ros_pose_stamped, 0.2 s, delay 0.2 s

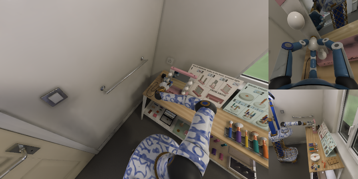R 753 112 159, 98 -17 -12, -19 -47 -86, 27, tips 0 -22 146, 19 10 146, -18 10 145. Base. Head 22 50. Camera 11 180 805, 60 24 -76, 38 -93 0
pose: {position: {x: 0.7532, y: 0.1122, z: 0.1591}, orientation: {x: -0.614, y: 0.431, z: -0.599, w: 0.281}}
gripper: {position: 0.0273}
thumb: {thumb_x: 0.0000, thumb_y: -0.0223, thumb_z: 0.1459}
index: {index_x: 0.0194, index_y: 0.0096, index_z: 0.1459}
middle: {middle_x: -0.0182, middle_y: 0.0103, middle_z: 0.1454}
base: {forward: 0.0000, left: 0.0000, turn_left: 0.000}
head: {pan: 0.385, tilt: 0.871}

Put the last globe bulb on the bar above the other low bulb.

pose: {position: {x: 0.7543, y: 0.1124, z: 0.1581}, orientation: {x: -0.588, y: 0.454, z: -0.586, w: 0.323}}
gripper: {position: 0.0127}
thumb: {thumb_x: 0.0000, thumb_y: -0.0118, thumb_z: 0.1420}
index: {index_x: 0.0064, index_y: 0.0033, index_z: 0.1401}
middle: {middle_x: -0.0083, middle_y: 0.0024, middle_z: 0.1405}
